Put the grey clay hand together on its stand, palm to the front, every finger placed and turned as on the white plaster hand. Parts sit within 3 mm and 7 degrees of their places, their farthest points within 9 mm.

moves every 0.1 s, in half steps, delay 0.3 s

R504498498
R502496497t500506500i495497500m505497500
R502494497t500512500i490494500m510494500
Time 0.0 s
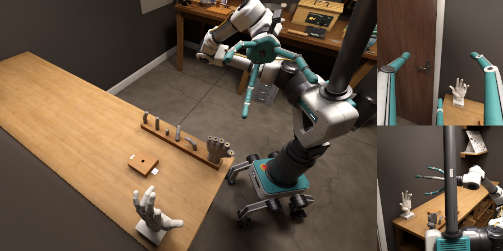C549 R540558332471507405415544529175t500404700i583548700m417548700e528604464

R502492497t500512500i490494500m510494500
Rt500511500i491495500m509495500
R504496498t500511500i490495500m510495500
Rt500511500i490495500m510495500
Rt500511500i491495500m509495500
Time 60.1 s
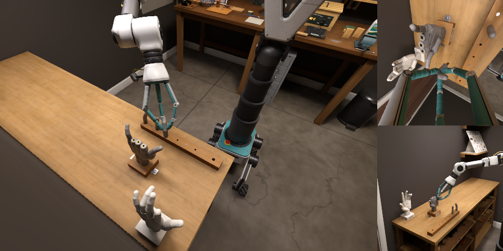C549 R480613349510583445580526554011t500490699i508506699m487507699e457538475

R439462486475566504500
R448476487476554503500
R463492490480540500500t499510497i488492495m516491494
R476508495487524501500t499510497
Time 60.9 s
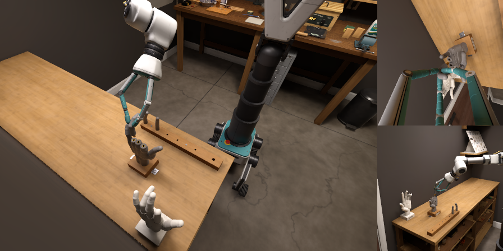C549 R458604344469570436594532489011t500489699i509505699m487507699e457538475

R504502501
hold
hold
hold
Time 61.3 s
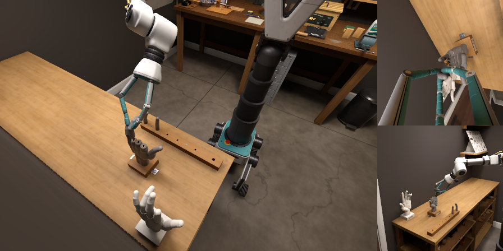C549 R458606344468570436594532489011t500490699i509505699m487507699e457539475

R504500501498498503500
R506504502497496505500
R506506502495494507500t499511496m517491493
R503508502497494508500
R503508502
R502508501
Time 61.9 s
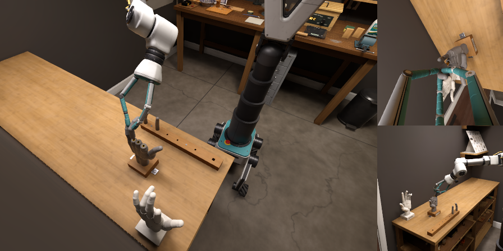C549 R458607344468569435594534490011t500490699i509505699m487507699e457539476

hold
hold
Rt499512496i486491494m519490492
Rt499514495i483490492m521489491
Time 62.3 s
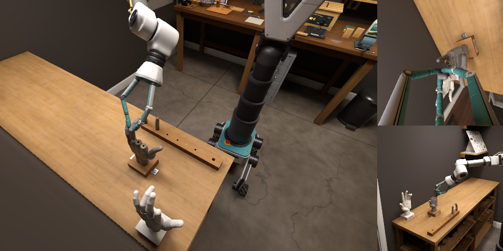C549 R458608344468567433593536491011t500490699i509505699m487507699e457539476

Rt499516494i481489491m523487489
Rt499516495m523487490
Rt499515494m522488490
Rt499515494
R504502501t499515494
R504506501t499515495i482489492
R504510501
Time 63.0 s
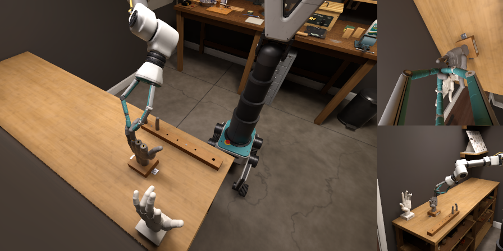C549 R458608344468567433593536491011t500490699i508505699m487507699e457539476

R502512501t499515495
R502514501t499515495
R503516500t499515494m523488490
R503518500t499515494i483489492e498496499
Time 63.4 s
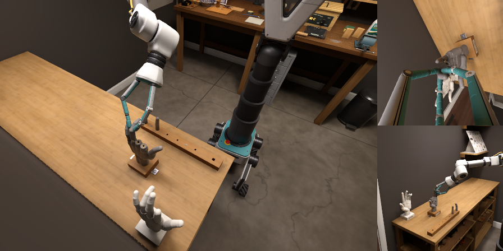C549 R458609344467567433593536491011t500490699i508505699m487507699e457540476

R503518500t499515494e498498499
R503516500t499515495
R502518501501500498500t499516495m523489490
R502520501t499516495i484490493
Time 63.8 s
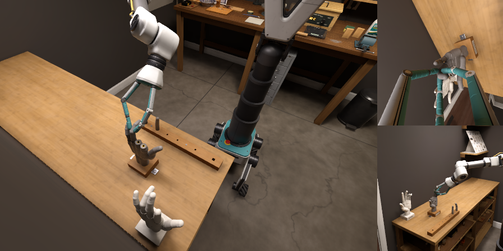C549 R458611345467567433593536491011t500490699i508505699m487507699e457540476

R502498501501500498500t499516494
Rt498516495i485491494
Rt498516495
Rt498516495
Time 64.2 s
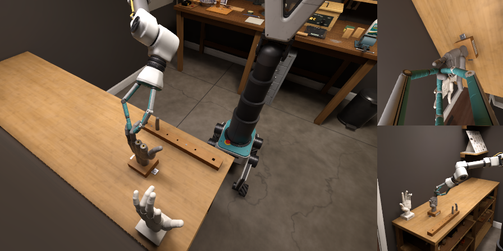C549 R458612344468566433593536491010t500489699i507504698m486506699e457540475

Rt498516495i484490493
Rt498516494
R504500501t499509497i491494496m513493495
Rt500501500i499499500m501499500
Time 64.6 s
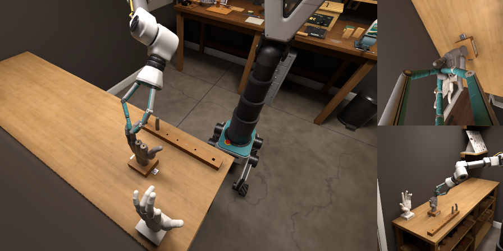C549 R458611345468567433593536491011t500490699i508505699m487507699e457540476

Rt500499500i501500500m499500500
Rt500498500i501501500m499501500
R504500501t500498500i502501500m499501500
Rt500498500i502502500m499501500
Rt500493500i507504500m495504500
R503496502
Ri505503500m497502500
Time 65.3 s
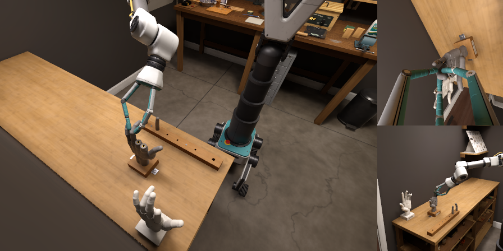C549 R458612345468567433593536491016t500486699i510506699m484508699e457540476

R503496502t500498500i503502500
R509494509t500497500i504502500m499500500
R514490518t500497500m500501500
R523486533502500501500
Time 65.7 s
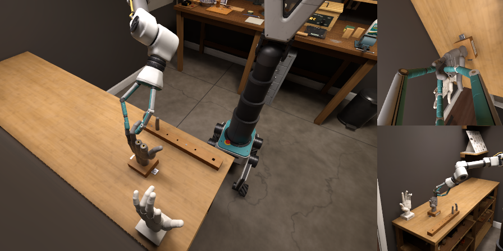C549 R458612345468567433593536491029t500480699i516510699m480512699e457540476

R530480548503498502500
R534480552509490511500
R531484549517480522500m500499500
R527492539526466533500
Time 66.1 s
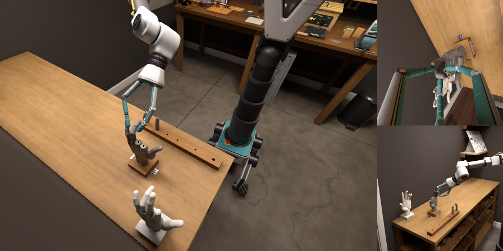C549 R460611347468567433593536491034t500477699i520512699m480512699e457538478

R519498528534456542500
R515502520541448546500
R512506518544446549500
R511506515544442549500
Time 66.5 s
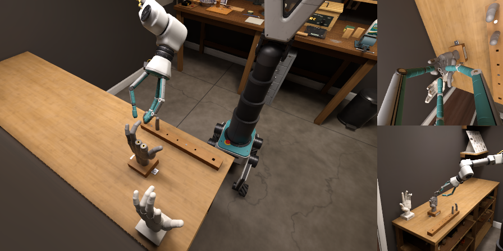C549 R464609356467569436589546504034t500477699i520512699m480512699e457534482

R511508515544440549500
R510508517543440546500
R510508517545440544500
R510508517544440541500e497494483
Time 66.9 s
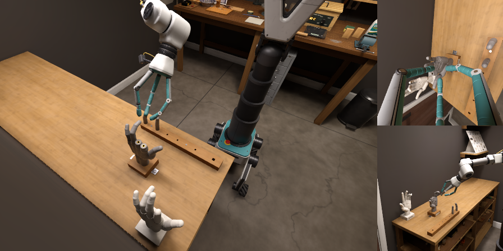C549 R466610359466574442566562542034t500477699i520512699m480511699e457534480

R510510514544438541500e496492482
R510510514545436540500
R510512514545436537500
R508512516545434537500
